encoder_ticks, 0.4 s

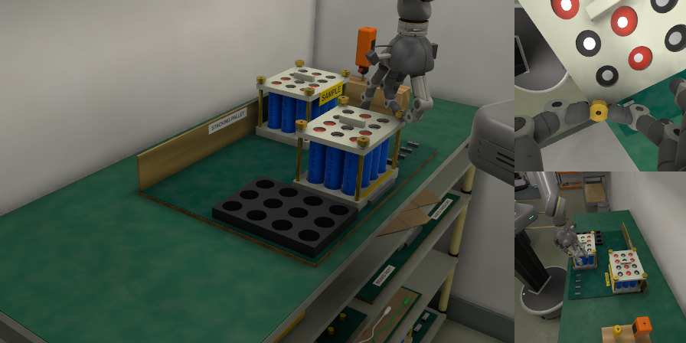R joints -45 39 -56 126 39 49 -51, 483 -19 157, 0 0 -100, 99 -14 0, 17, tips 0 -23 157, 30 95 176, 0 17 159, -30 94 177. Torso joints 838. Base. Camera -393 843 623, 77 -45 -45, -50 -87 2
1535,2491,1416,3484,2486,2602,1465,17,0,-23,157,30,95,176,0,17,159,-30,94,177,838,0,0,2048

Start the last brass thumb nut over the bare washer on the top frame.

1460,2578,1310,3488,2567,2698,1813,2,0,-17,154,30,94,176,0,6,154,-30,94,177,838,0,0,2048
